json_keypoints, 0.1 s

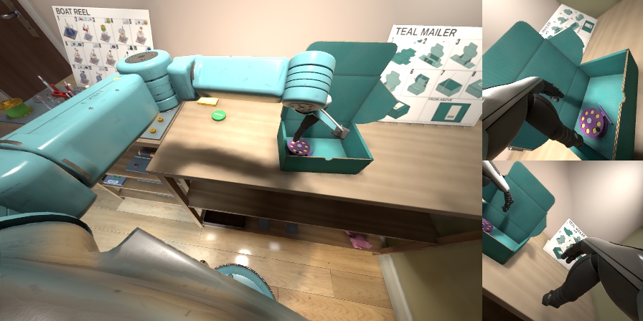R 501 -330 999, 33 8 -94, 91 23 34, 81, tips 15 -1 124, 21 94 125, 4 95 125. L 576 -1 919, 17 5 -98, -95 28 -15, 85, tips 15 3 124, 21 -97 125, 4 -97 125. Base. Camera 188 29 1229, 53 24 -81, 40 -92 0
{"right": {"points": [461.0, -340.1, 1111.6, 455.0, -341.5, 981.6, 546.7, -318.8, 1016.1], "thumb": [15.2, -1.1, 124.2], "index": [20.7, 94.4, 125.3], "middle": [3.8, 94.5, 124.9]}, "left": {"points": [556.1, -6.9, 1036.9, 526.3, 14.1, 911.0, 625.9, -15.6, 926.4], "thumb": [14.8, 3.1, 124.5], "index": [21.0, -96.6, 125.4], "middle": [4.3, -97.3, 124.8]}, "base": [0.0, 0.0, 0.000]}

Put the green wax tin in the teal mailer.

{"right": {"points": [460.8, -340.0, 1112.0, 455.1, -341.4, 982.1, 546.5, -318.8, 1016.5], "thumb": [15.3, -1.1, 124.3], "index": [20.8, 94.2, 125.3], "middle": [3.8, 94.7, 125.0]}, "left": {"points": [539.4, 7.8, 1084.4, 508.4, 27.4, 958.6, 607.6, -4.1, 973.2], "thumb": [14.9, 3.0, 124.5], "index": [21.1, -97.1, 125.4], "middle": [4.3, -96.7, 124.8]}, "base": [-0.1, 0.0, 0.000]}
